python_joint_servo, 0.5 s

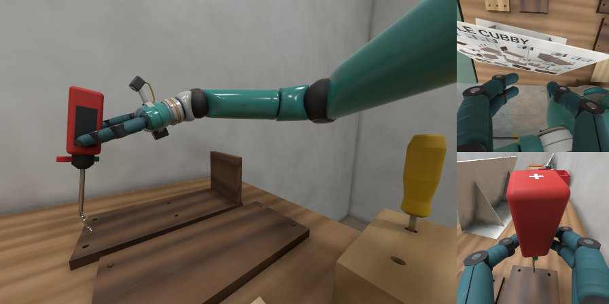R joints 89 60 -58 91 143 -52 18, 531 0 187, -12 93 -36, 99 14 4, 35, tips 0 -24 143, 12 28 147, -12 28 147. L joints 132 109 -58 132 -43 110 -26, 268 299 324, -1 -2 -100, 0 -100 2, 43, tips 0 30 145, 12 -30 147, -12 -30 147. Torso joints 395. Base. Camera 173 -52 201, 82 -56 -14, -57 -83 0
right.servo_j([1.549, 1.041, -1.011, 1.582, 2.496, -0.908, 0.311])
right.gripper.move(0.035)
right.move_thumb(0.000, -0.024, 0.143)
right.move_index(0.012, 0.028, 0.147)
right.move_middle(-0.012, 0.028, 0.147)
left.servo_j([2.296, 1.908, -1.004, 2.302, -0.743, 1.927, -0.462])
left.gripper.move(0.043)
left.move_thumb(0.000, 0.030, 0.145)
left.move_index(0.012, -0.030, 0.147)
left.move_middle(-0.012, -0.030, 0.147)
torso.move(0.395)
base.move(0.000, 0.000, 0.000)

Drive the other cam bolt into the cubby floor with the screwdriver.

right.servo_j([1.548, 1.050, -1.006, 1.573, 2.498, -0.927, 0.307])
right.gripper.move(0.020)
right.move_thumb(0.000, 0.010, 0.126)
right.move_index(0.012, -0.005, 0.134)
right.move_middle(-0.012, -0.003, 0.135)
left.gripper.move(0.044)
left.move_thumb(0.000, 0.031, 0.145)
left.move_index(0.012, -0.029, 0.147)
left.move_middle(-0.012, -0.029, 0.147)
